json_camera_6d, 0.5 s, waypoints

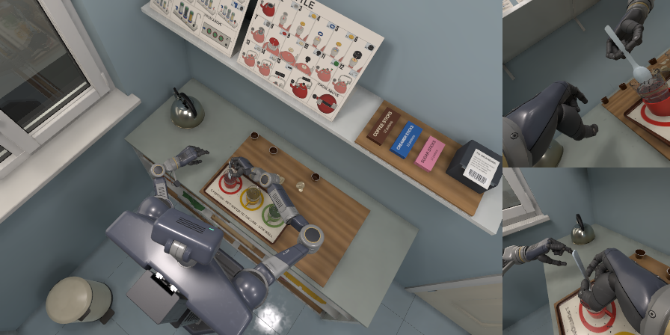R -104 11 1476, -78 31 54, -10 -92 38, 0, tips 19 35 106, 19 57 108, 6 45 63, -10 43 56, -22 42 51. L -238 -52 1550, 55 -4 83, -63 63 45, 32, tips 15 -14 125, 15 -79 126, 6 -44 74, -10 -40 66, -22 -39 60. Base. Camera 2347, 5 -42 -91
{"right": {"position": [-0.104, 0.011, 1.476], "rotation": [-0.611, -0.239, -0.755, -0.104, -0.921, 0.376], "gripper": 0.000, "thumb": [0.019, 0.035, 0.106], "index": [0.019, 0.057, 0.108], "middle": [0.006, 0.045, 0.063], "ring": [-0.010, 0.043, 0.056], "little": [-0.022, 0.042, 0.051]}, "left": {"position": [-0.238, -0.052, 1.550], "rotation": [0.541, 0.776, -0.326, -0.634, 0.630, 0.449], "gripper": 0.032, "thumb": [0.015, -0.014, 0.125], "index": [0.015, -0.079, 0.126], "middle": [0.006, -0.044, 0.074], "ring": [-0.010, -0.040, 0.066], "little": [-0.022, -0.039, 0.060]}, "base": [0.000, 0.000, 0.000]}

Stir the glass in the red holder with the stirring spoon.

{"right": {"position": [-0.103, 0.024, 1.508], "rotation": [-0.614, -0.253, -0.748, -0.103, -0.914, 0.393], "gripper": 0.000, "thumb": [0.019, 0.041, 0.103], "index": [0.020, 0.051, 0.105], "middle": [0.006, 0.044, 0.064], "ring": [-0.010, 0.042, 0.056], "little": [-0.021, 0.041, 0.051]}, "left": {"position": [-0.238, -0.051, 1.551], "rotation": [0.541, 0.775, -0.328, -0.633, 0.632, 0.447], "gripper": 0.032, "thumb": [0.015, -0.014, 0.125], "index": [0.015, -0.080, 0.126], "middle": [0.006, -0.044, 0.073], "ring": [-0.010, -0.041, 0.065], "little": [-0.021, -0.039, 0.059]}, "base": [0.000, 0.000, 0.000]}
